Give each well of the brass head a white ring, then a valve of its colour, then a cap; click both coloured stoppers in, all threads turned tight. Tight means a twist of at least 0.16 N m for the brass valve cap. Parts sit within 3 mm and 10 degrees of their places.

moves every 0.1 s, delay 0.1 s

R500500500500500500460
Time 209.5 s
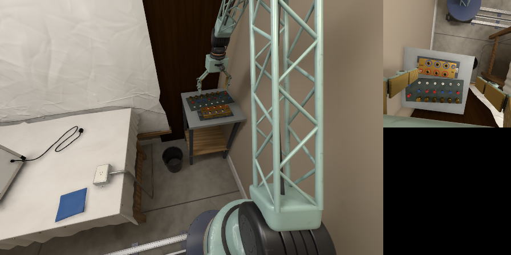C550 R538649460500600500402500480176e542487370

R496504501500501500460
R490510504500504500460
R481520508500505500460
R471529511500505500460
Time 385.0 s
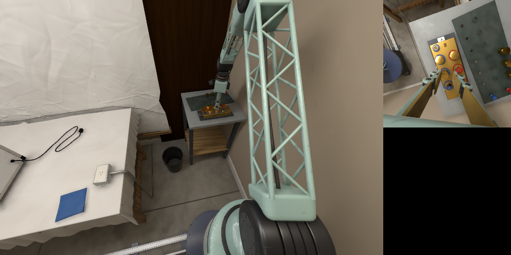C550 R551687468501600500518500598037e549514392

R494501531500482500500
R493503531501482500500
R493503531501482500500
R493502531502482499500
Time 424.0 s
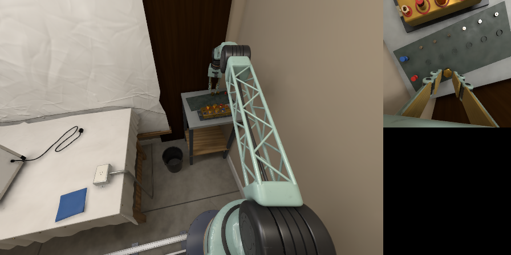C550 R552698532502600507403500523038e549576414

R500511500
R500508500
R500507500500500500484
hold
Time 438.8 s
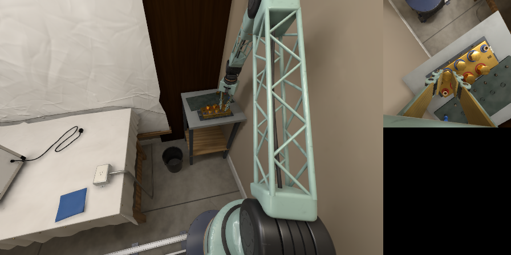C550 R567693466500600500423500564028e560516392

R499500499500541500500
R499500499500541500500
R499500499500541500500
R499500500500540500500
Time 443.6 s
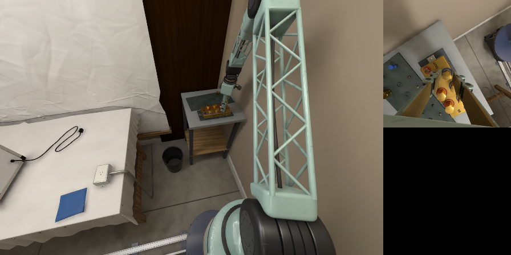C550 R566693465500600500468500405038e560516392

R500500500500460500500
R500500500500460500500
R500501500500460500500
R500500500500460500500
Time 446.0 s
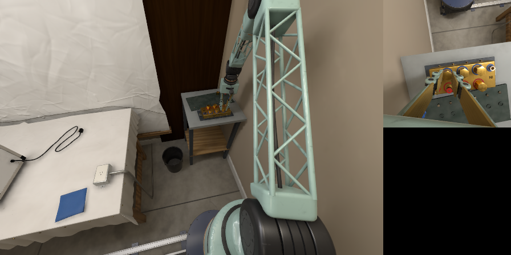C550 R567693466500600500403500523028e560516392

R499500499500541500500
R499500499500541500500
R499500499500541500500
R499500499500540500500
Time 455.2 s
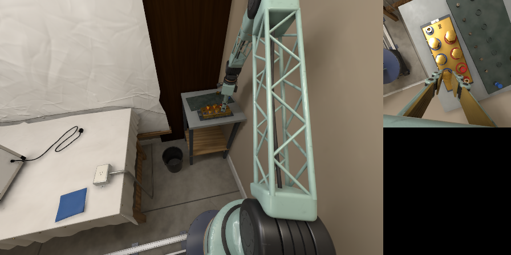C550 R567694465501600500537500593028e560516393

R499500500500517501500
R499500500500517500500
R499500500500515500500
R499500500500510501500
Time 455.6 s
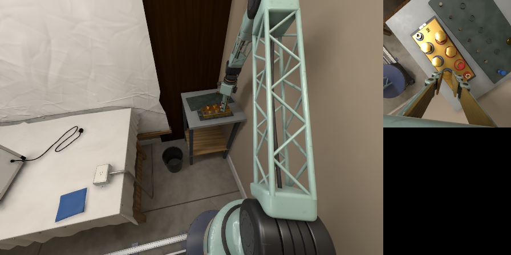C550 R567694465501600500557500582029e559516393

hold
hold
R500500499499503500510
R500500499499503500508
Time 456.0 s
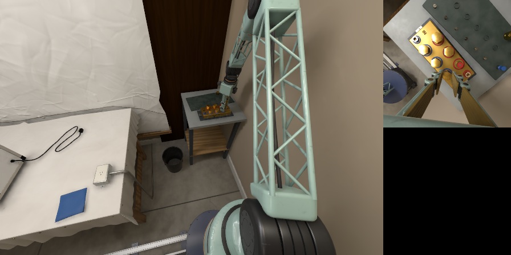C550 R566694465500600501561500579029e560516392

hold
R500500500
hold
hold
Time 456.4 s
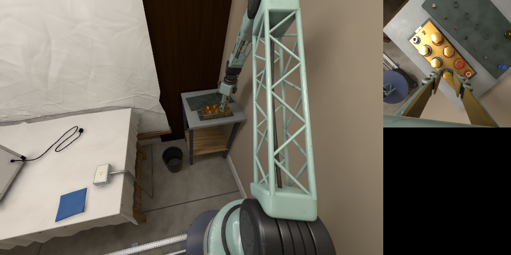C550 R566694465500600500562500578039e560516393

hold
hold
hold
hold
R500497500500492499500
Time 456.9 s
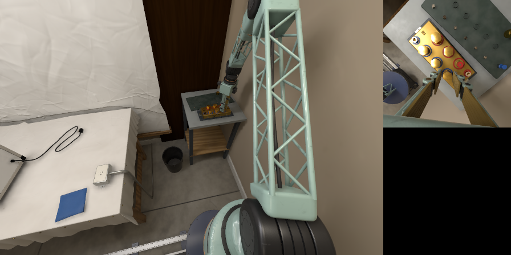C550 R566694465500600500563500578037e560516393

R500493500500485499500
R500488500500482499500
R500487501499481499500
R499489505499481499500
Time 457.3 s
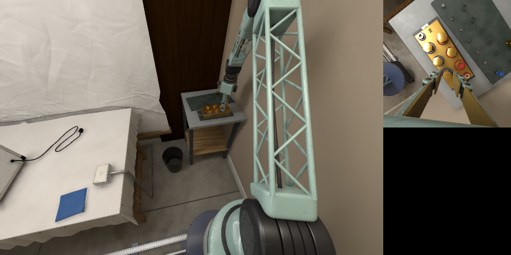C550 R566690465501600500545499590037e559514391

R499492511499482499500
R500496520499482499500
R500499527500482499500
R499501531500482499500
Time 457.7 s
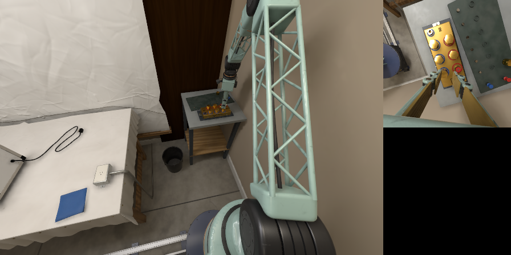C550 R566687472503600499518500598037e558517393

R499502532501482498500
R499502533501482498500
R499503532501482499500
R499503533502482499500
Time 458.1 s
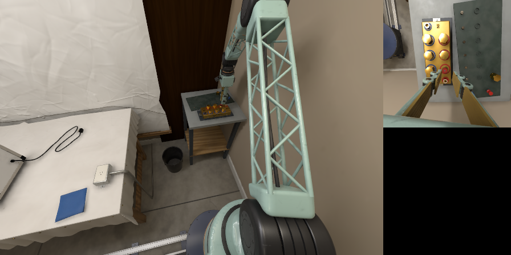C550 R566687485505600499490501600037e556526398

R499503532502482499500
R499503533502482499500
R499503533502482499500
R499504532503482499500
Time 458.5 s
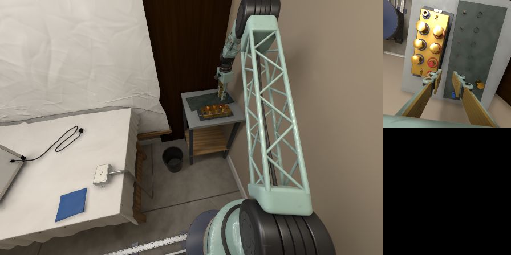C550 R566688500506600501463502593037e555538404

R499503533503482499500
R499503532502482499500
R499503533502482499500
R500503533503482499500
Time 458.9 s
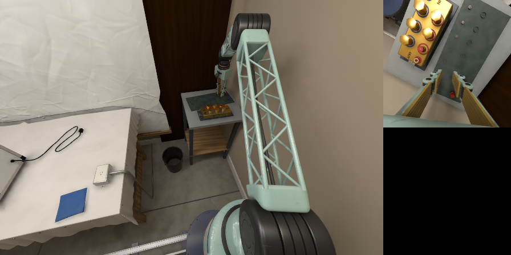C550 R565690514506600503439502580037e555550408

R500504533503482499500
R499505532503482499500
R499506530503482500500
R500508526503482500500
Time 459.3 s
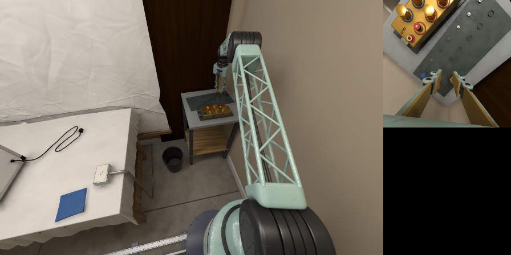C550 R565691527506600506420501560037e555567412

R501510521503482500500
R500512514503482499500
R500512507503482499500
R500509503503485500500
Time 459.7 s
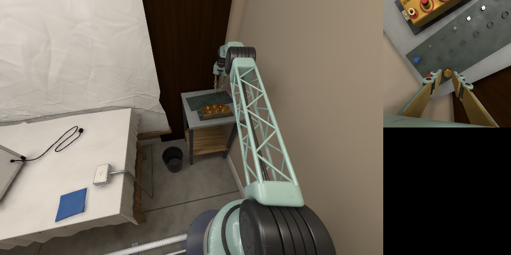C550 R565695535504599509407501536037e556577414

R501506500502490500500
hold
R499500500501499500500
hold
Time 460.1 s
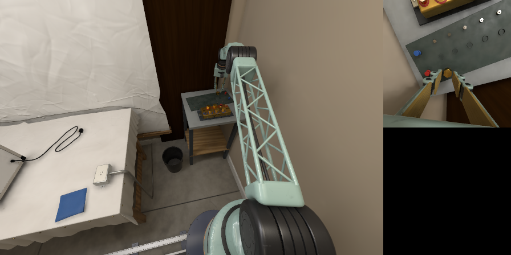C550 R565697535503599512403500524037e556574414

R500500500
hold
hold
hold
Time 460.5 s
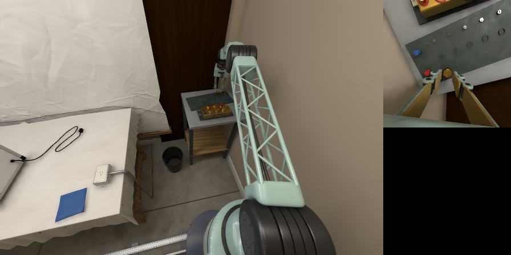C550 R565697535503599512403500523037e556574414

R500501500
hold
hold
hold
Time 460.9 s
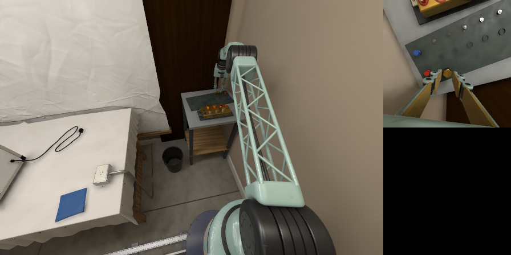C550 R565698535503599512403500523037e556574414

R500504500
R500509500
R500513500
R500511500
R500508500
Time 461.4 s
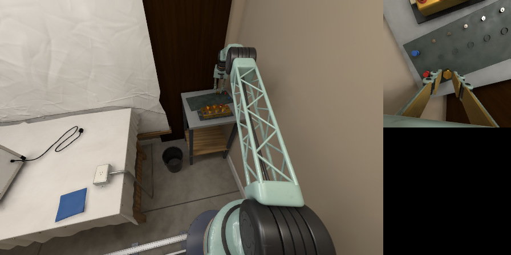C550 R565701535503599512403500523037e556577414

R500506500500500501484
hold
hold
hold
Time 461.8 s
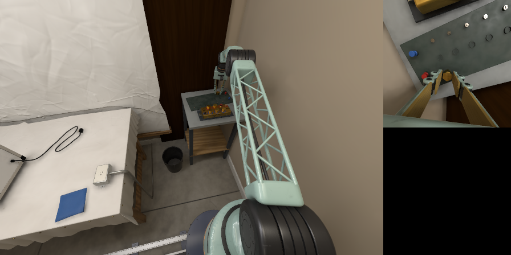C550 R565704535502599512403500523028e557579414

hold
R500500500
hold
R500500500500500500490
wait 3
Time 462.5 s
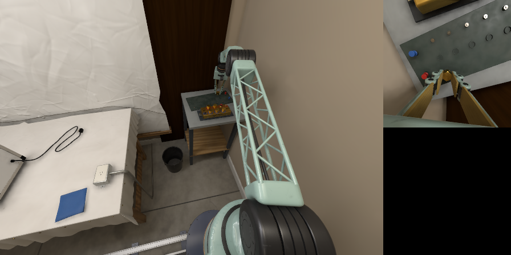C550 R565704535502599512403500523028e557579414

hold
R500499500
hold
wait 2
R500494500500493500500
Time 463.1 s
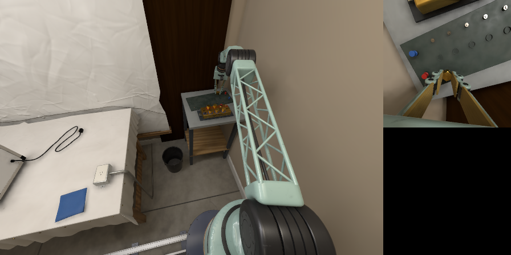C550 R565703535502599512403500523028e557578414

R500487500500486500500
R500478500500483500500
R501475497500483500500
R501475486500483500500
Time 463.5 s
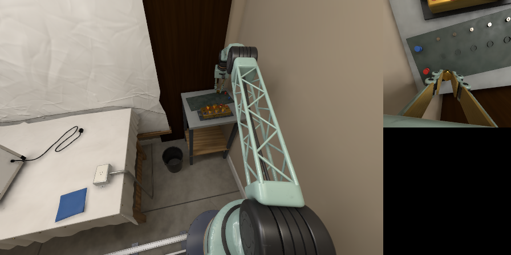C550 R565697535500599513400500503028e558571413

R500479474499483500500
R500485464499483500500
R500489459498483500500
R500491456498483501500
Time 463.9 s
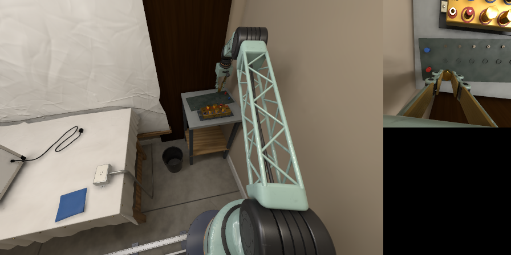C550 R565689523498599514403501477028e559547407

R500492456497483501500
R500493456497483500500
R499494456497482500500
R499493456497483500500
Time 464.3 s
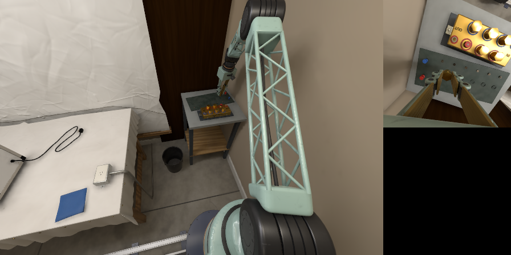C550 R565686504494599513412501453028e561528399

R500494457497483500500
R500495460497483500500
R500497464497482501500
R500500472497482501500
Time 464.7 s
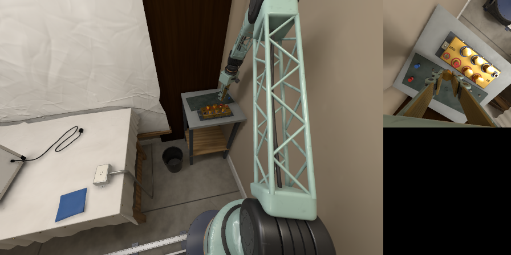C550 R565684486492599511427502432028e563516392

R500503481498483500500
R499507490498487500500
R499508497499491500500
R500505501499495500500
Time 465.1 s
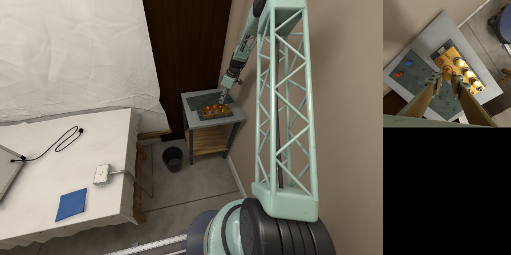C550 R565685478490599507444500417028e564516392

hold
hold
hold
R500504500
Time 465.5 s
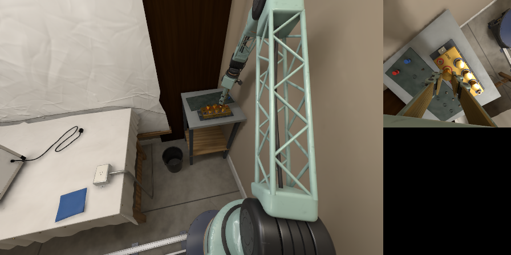C550 R565686479490599506447500415028e564517392

R500508500
R500509500
R500506500
R500504500
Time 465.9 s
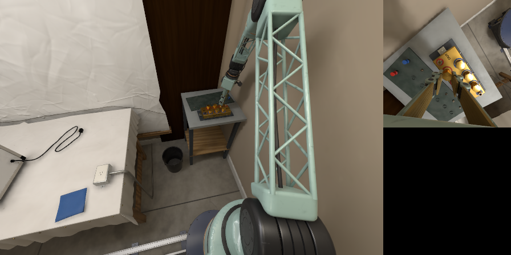C550 R565689479490599506447500415028e564519394

R500504500
R500505500
R500505500
R500505500
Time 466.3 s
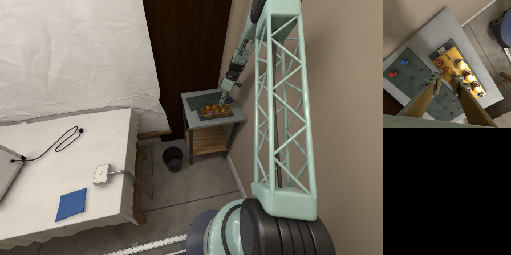C550 R565691479490599506447500415028e564520394

R500503500
R500502500
hold
hold
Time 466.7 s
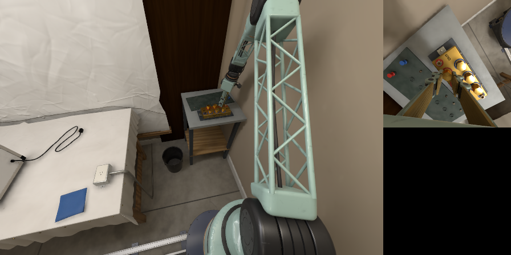C550 R565692479490599506447500416028e564521395

R500500500500500500510
hold
hold
hold
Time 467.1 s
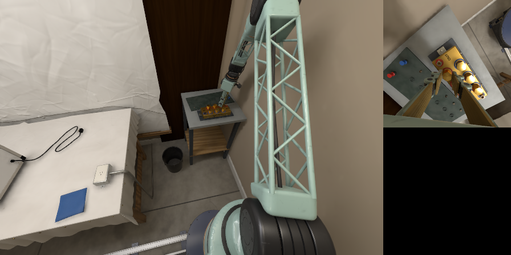C550 R565693479490599506446500416038e564521395

R499500500498500497500
R498499501495500491500
R497499502494500490500
hold
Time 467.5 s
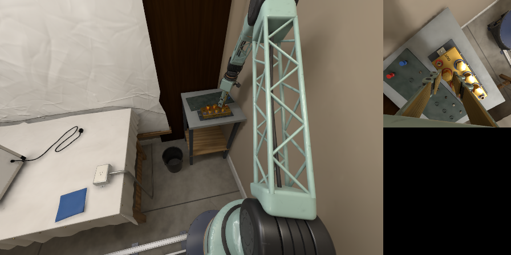C550 R564692479496600502447500415038e559523396

R501500501499499498484
hold
R500500500500509499500
R500500499500526499500
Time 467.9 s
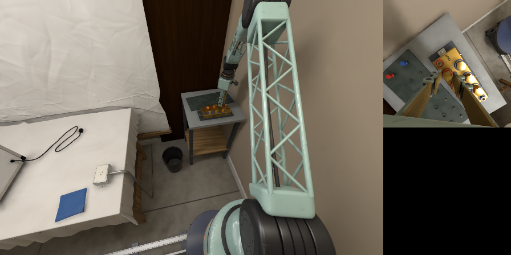C550 R564692479500600500446499416028e558524397

R500500500500538500500
R500500500501541500500
R500500500501541500500
R500500500500541500490
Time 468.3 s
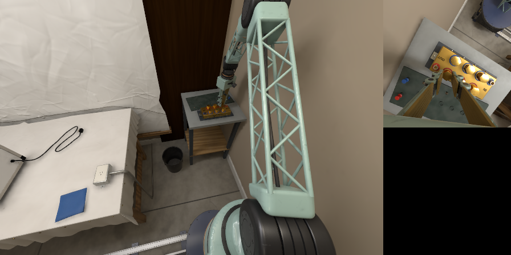C550 R564692479500600500410500457028e558523397

R500500500500540500500
R500500500500540500500
R500500500500541500500
R500500500500541500500
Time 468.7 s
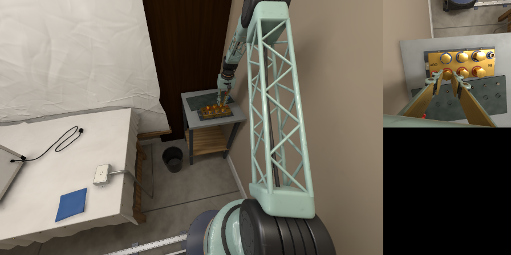C550 R564692479500600500401500517028e558523397

R500500500500541501500
R500500500500540500500
R500500500500540500500
R500500500500541500500
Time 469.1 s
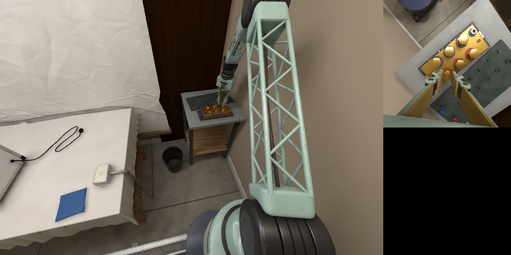C550 R564692479500600500429500571028e558523397

R500500500500541500500
R500500500500541500500
R500500500500540500500
R500500500501540500500
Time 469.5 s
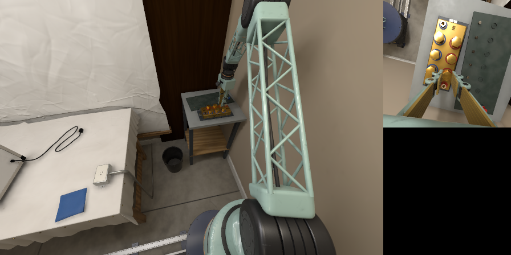C550 R564692479500600500484500599028e558524397

R500500500500541500500
R500500500500541500500
R500500500501540500500
R500500500500540500500
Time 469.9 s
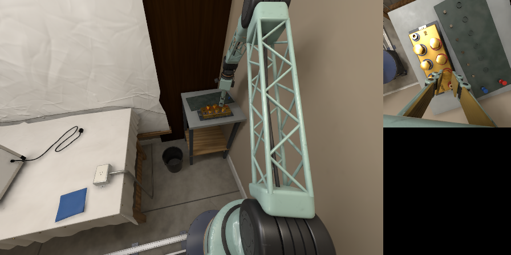C550 R564692479500600500544500590028e558524397

R500500500500541500500
R500500500500541500500
R500500500500540500500
R500500500500541500500
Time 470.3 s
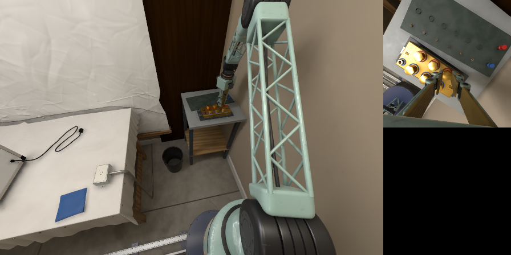C550 R564692479500600500588500548028e558524397

R500500500500532500500
R500500500500515500500
hold
hold
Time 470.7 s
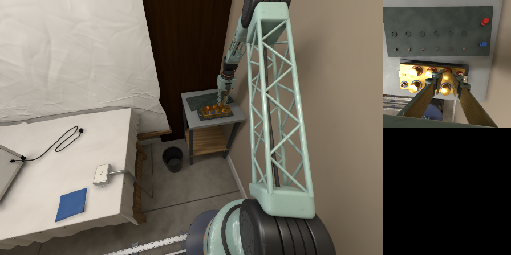C550 R564693479500600500599500514028e558524397

R500500500500498500510
R500500500500494500500
R500500500500481500500
R500500500500467500500
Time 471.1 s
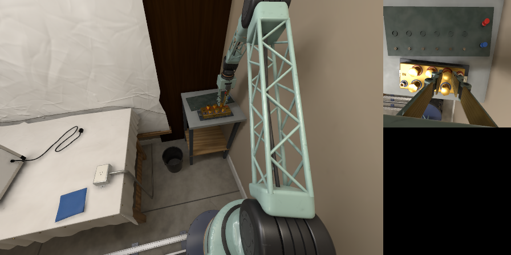C550 R564692479500600500598500521038e558524397

R500500500500460500500
R500500500500459500500
R500500500500460500500
R500500500500460500500
